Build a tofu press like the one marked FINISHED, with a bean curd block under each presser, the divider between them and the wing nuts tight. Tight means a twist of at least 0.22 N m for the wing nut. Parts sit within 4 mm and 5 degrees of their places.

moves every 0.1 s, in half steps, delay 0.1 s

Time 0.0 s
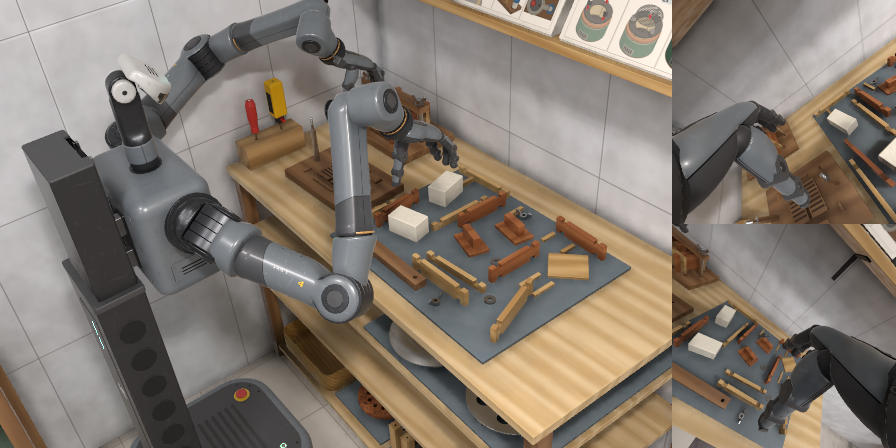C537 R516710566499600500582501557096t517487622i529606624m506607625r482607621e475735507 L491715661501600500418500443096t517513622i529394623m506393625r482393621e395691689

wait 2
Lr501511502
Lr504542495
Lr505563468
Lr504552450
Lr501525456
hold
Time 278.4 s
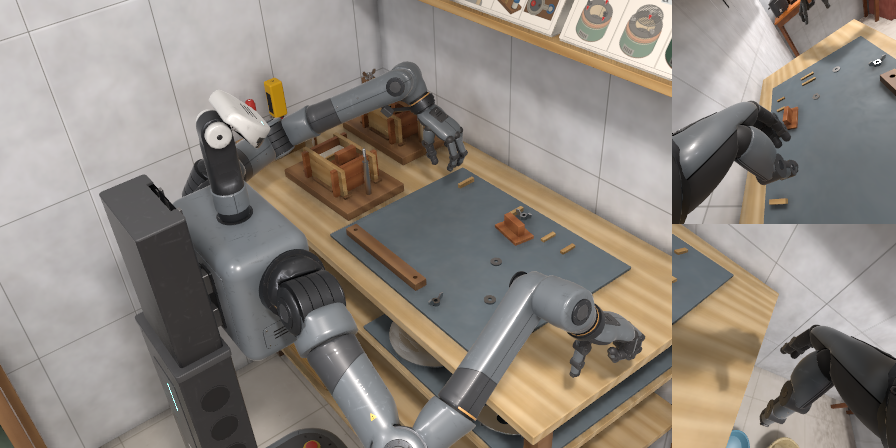C537 R585762480499600501593501536090t516492623i528597626m506601625r487541567e494757434 L537751636502600499419502559031t517477624i526429624m506430625r487460567e434732649

L564516448502448501500
L568516445501444498500
L568516445501444498500
L566516445503444499500
L566518445503444499500
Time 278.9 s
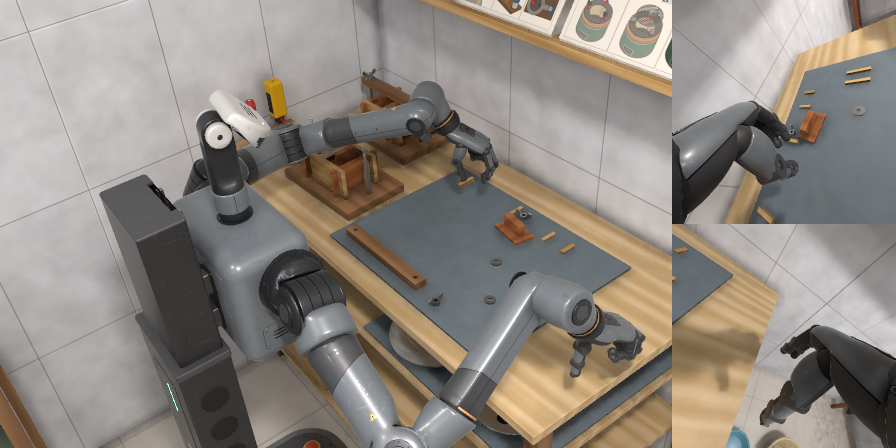C537 R585762480499600500593501536090t516492623i528597626m506601625r487541567e494757434 L554756623501600500401501514031t517477624i526429624m506430625r487460567e445733643

L565520447503446499500
L562520449503448499500
L549524459503458499500
L535528471501470498500
L519524486501482498500
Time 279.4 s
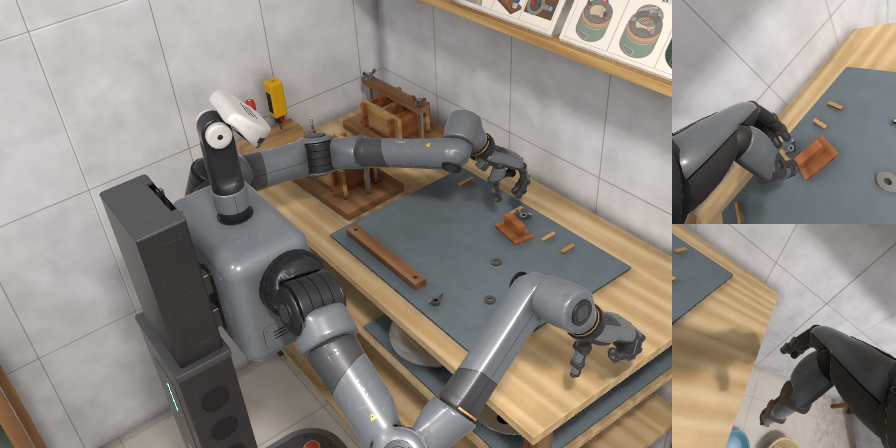C537 R585762480499600500593501536090t516492623i528597626m506601625r487541567e494757434 L571762610500600501406500467031t517477624i526429624m506430625r487460567e462733628

L508518497
R499498502 L502510501500498500500
L501504498
R500500500
hold
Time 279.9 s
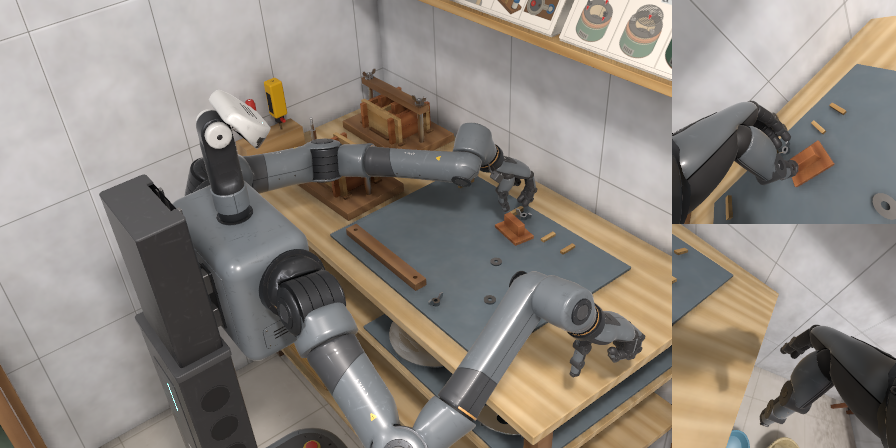C537 R585762480499600501593501536090t516492623i528597626m506601625r487541567e495757434 L573766608500600501409500459031t517477624i526429624m506430625r487460567e465734623

hold
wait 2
L500508500
L499520502501500498500
L499534502e493508506
L498542504e492514503
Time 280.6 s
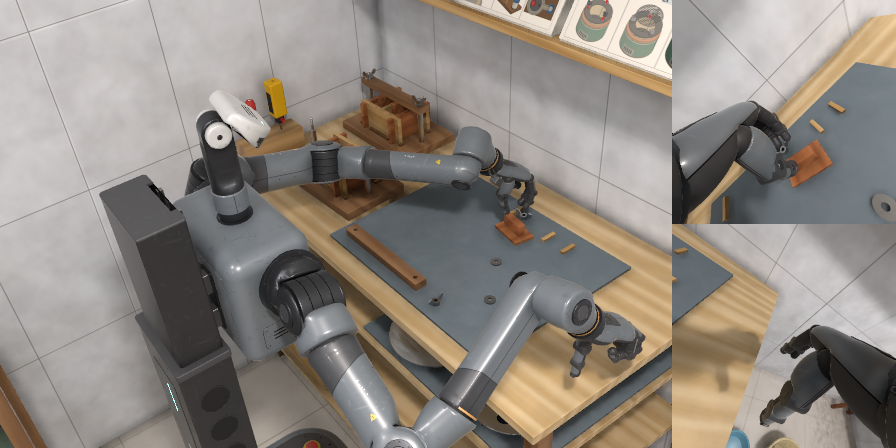C537 R585762480499600501593501536090t516492623i528597626m506601625r487541567e495757434 L574769608500600501409501459031t517477624i526429624m506430625r487460567e465735623

L498544504e494520500
L499542502
L500528500
L500516500
hold
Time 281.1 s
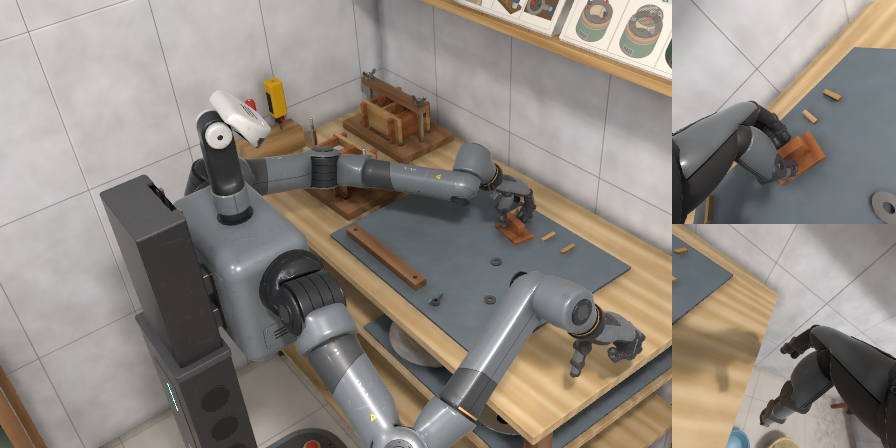C537 R585762480499600501593501536090t516492623i528597626m506601625r487541567e495757434 L574779609500600501409501459031t517477624i526429624m506430625r487460567e463739623

hold
Lt500497500i500502500m500503500
Lt500494500i500504500m500505500
Lm500505500
Lt500495500i500504500m500505500
Lt500496500i500504500m500505500
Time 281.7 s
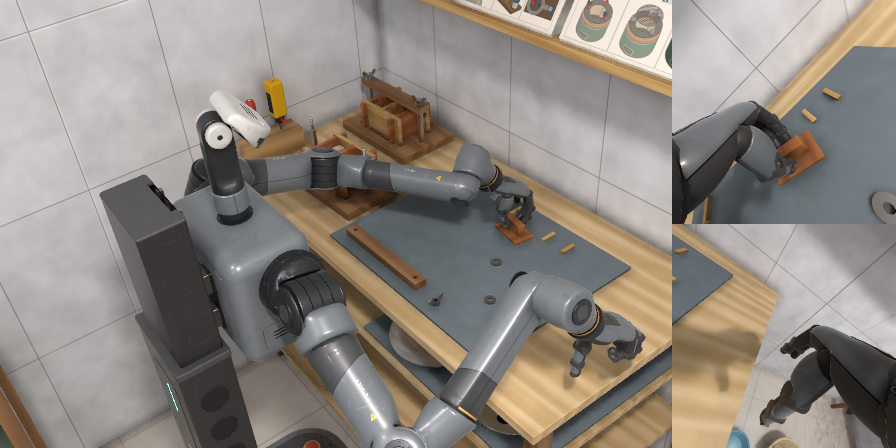C537 R585762480499600501593501536090t516492623i528597626m506601625r487541567e495757434 L574779609501600502409501459022t517472624i525433624m506434625r487460567e463740623

Lt500496500i500504500m500505500
Lt500496500i500504500m500501500
Lt500501500i500504501
Li500502500
Lt501491498i500502499m500505498r500500499
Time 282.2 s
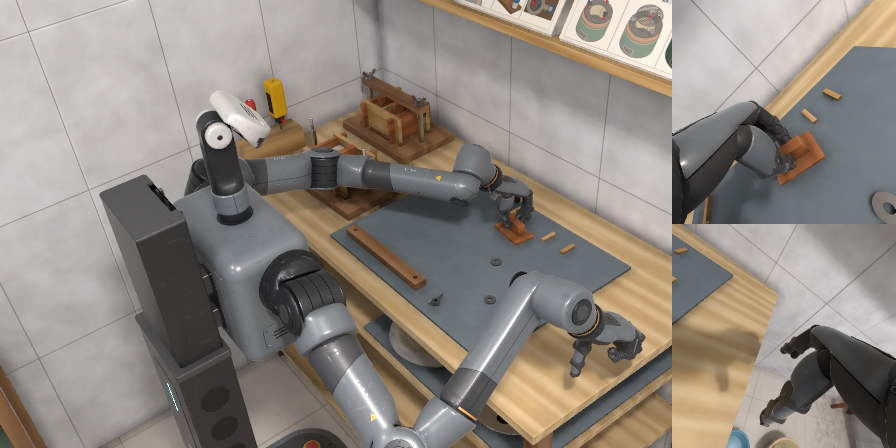C537 R585762480499600501593501536090t516492623i528597626m506601625r487541567e495757434 L574779609501600502409501459016t517469624i525437625m506437625r487460567e463740623

Lt501482495i500505498m500508497r500500497
Lt502477493i499508497m500510496
Lt502480493m500510496r500500497
L500494500i499510497m500511496r500500497
L500486500r500500497
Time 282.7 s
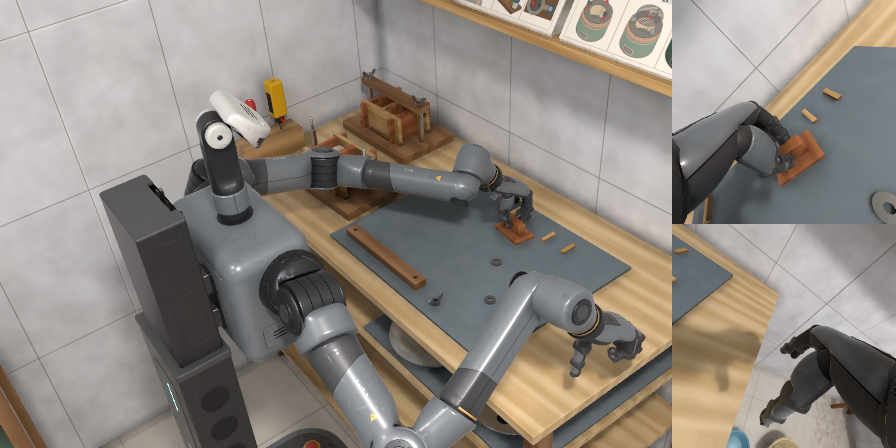C537 R585762480499600501593501536090t516492623i528597626m506601625r487541567e495757434 L574779609501600502409501459012t517467624i525437625m506438625r487460564e463740623

L500476500r500500497
L498470499
L498472499r500499497
L500478500
L500488500
